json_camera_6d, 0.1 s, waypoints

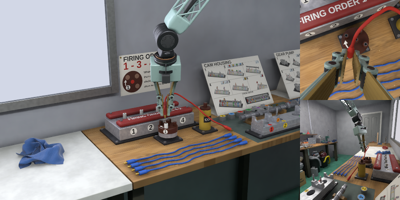R 65 42 1526, 2 83 56, 100 -2 0, 14. Camera 653, -3 -96 -29
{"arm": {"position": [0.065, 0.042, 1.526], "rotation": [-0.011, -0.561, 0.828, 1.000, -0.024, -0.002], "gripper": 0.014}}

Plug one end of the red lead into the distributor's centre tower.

{"arm": {"position": [0.071, 0.030, 1.530], "rotation": [-0.120, -0.668, 0.734, 0.992, -0.064, 0.104], "gripper": 0.000}}
